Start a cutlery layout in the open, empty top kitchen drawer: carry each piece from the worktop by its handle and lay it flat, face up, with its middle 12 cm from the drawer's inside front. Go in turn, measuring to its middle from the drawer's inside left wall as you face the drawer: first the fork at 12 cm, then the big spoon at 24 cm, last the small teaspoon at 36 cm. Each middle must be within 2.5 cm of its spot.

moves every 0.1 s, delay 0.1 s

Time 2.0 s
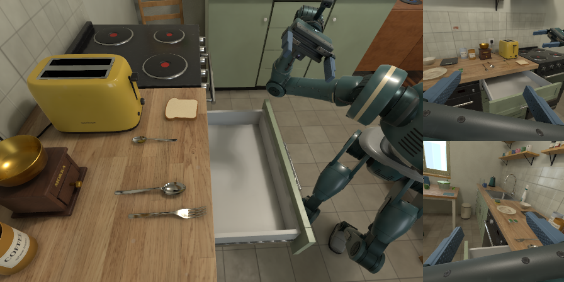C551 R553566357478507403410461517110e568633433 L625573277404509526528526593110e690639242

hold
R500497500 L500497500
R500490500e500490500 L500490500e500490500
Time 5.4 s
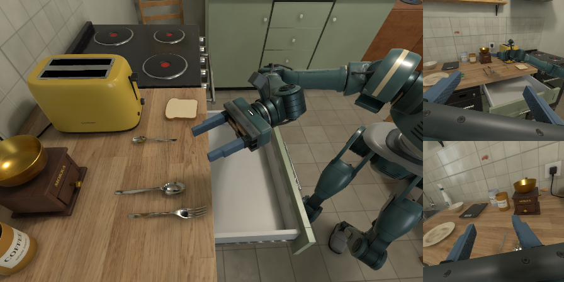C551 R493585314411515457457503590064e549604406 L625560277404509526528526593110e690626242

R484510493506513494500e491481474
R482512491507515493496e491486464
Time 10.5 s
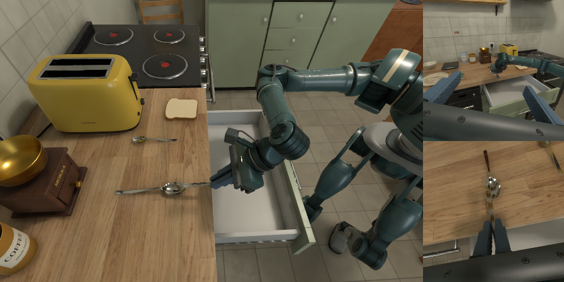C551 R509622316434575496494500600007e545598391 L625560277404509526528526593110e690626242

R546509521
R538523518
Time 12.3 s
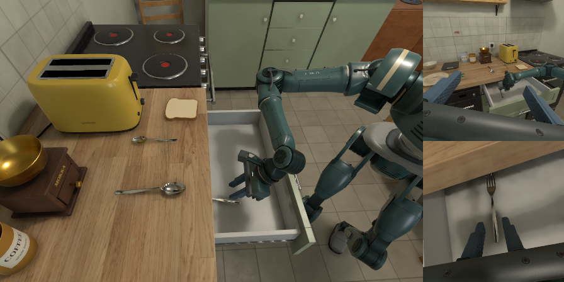C551 R515658324445583501503501600031e548608398 L625560277404509526528526593110e690626242

R481524501500505492500
R483524501499505492496
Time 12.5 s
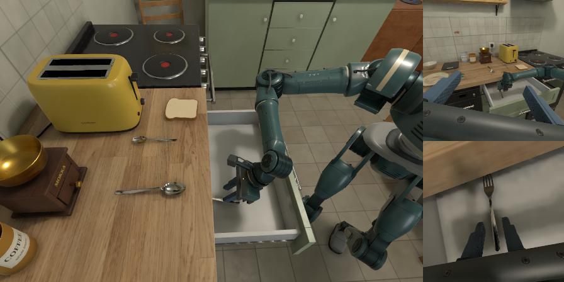C551 R509665324451587504508500600027e548609397 L625560277404509526528526593110e690626242

R488522500499503495500
R492518500500502498500
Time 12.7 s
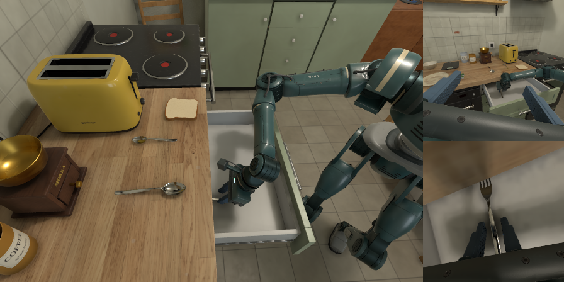C551 R507670324455589504510500599027e548611395 L625560277404509526528526593110e690626242

R497510501
R499503500
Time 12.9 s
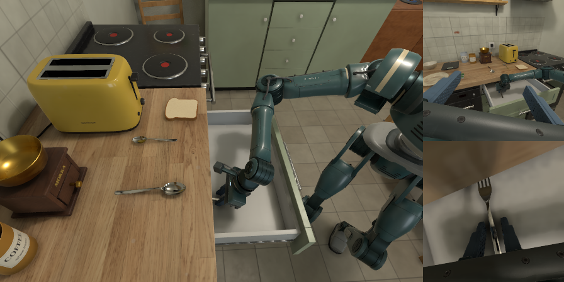C551 R507671324455589505511500599027e548612394 L625560277404509526528526593110e690626242

R500501501500500500497
hold
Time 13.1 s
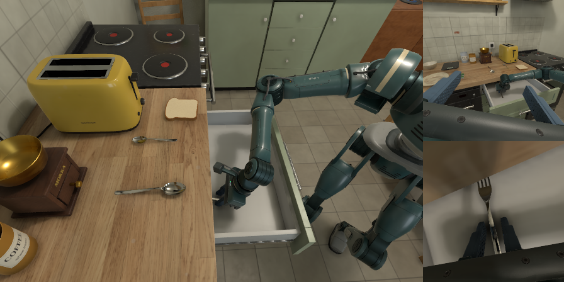C551 R507671325455589505511500599024e548612394 L625560277404509526528526593110e690626242

hold
R500501500500500500476
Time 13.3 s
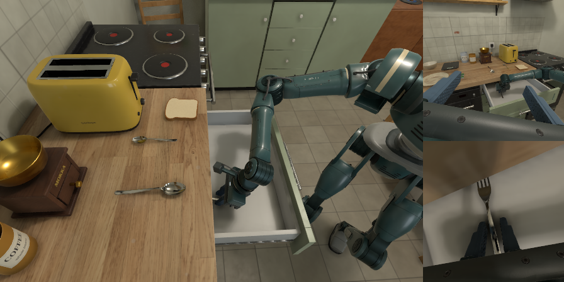C551 R507671325455589505511500599024e548612394 L625560277404509526528526593110e690626242

hold
hold
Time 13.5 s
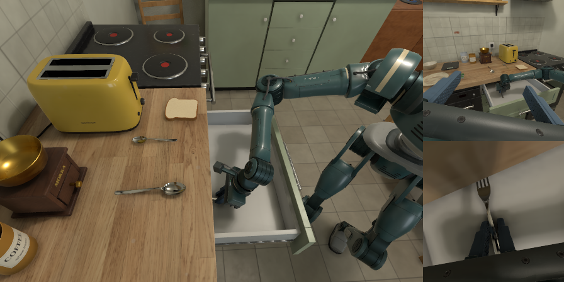C551 R507671325455589505511500599009e548612395 L625560277404509526528526593110e690626242

hold
R500500499
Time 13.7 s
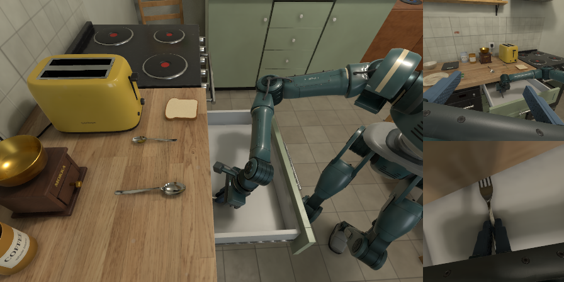C551 R507671325455589505511500599008e548612394 L625560277404509526528526593110e690626242

R500494499
R500488499
R502483500
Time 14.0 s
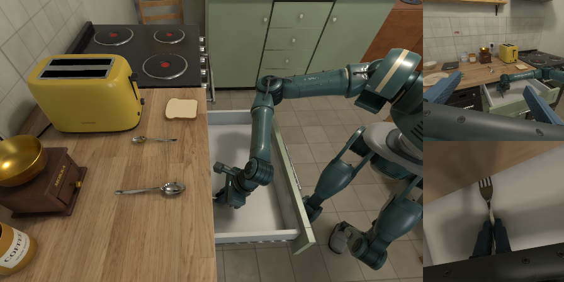C551 R507669324455589505511500599008e548611395 L625560277404509526528526593110e690626242

R503484501
R502490500
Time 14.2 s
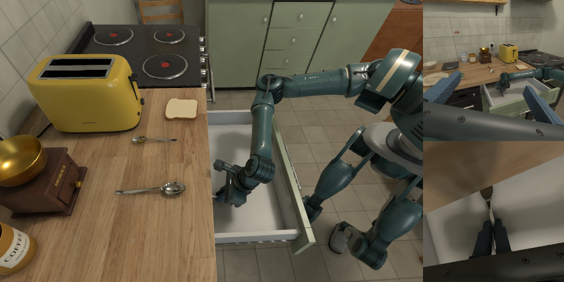C551 R507665324455589505511500599008e547610395 L625560277404509526528526593110e690626242

hold
hold
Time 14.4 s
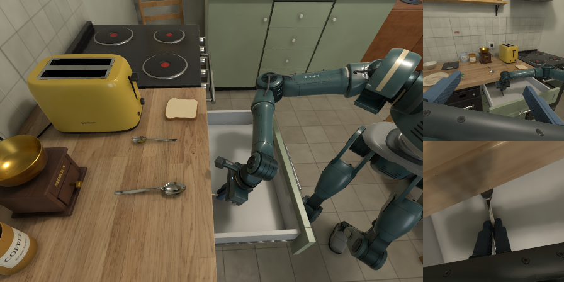C551 R508664324455589505511500599008e547610395 L625560277404509526528526593110e690626242

hold
R512499500500497500500
